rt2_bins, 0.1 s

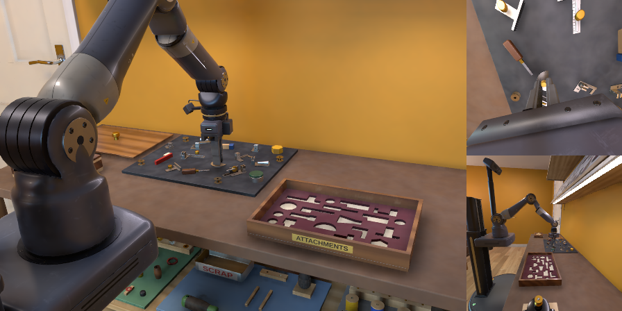R 613 31 42, 0 0 -100, 98 20 0, 11. Base. Camera -373 -537 515, 82 43 -38, 44 -89 -6

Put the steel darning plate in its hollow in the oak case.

0 126 124 135 128 128 136 239 128 128 128
